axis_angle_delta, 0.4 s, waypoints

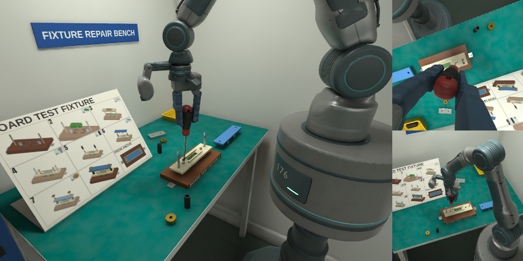R 428 -213 211, 1 0 -100, 100 5 1, 30. Base. Camera 589 408 483, -29 -85 -43, -95 32 0

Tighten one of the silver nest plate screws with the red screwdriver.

position: -0.5 0.2 0.1; rotation: 0.00 0.00 1.00 51.3; gripper: 2.1
base: 0.0 0.0 0.0
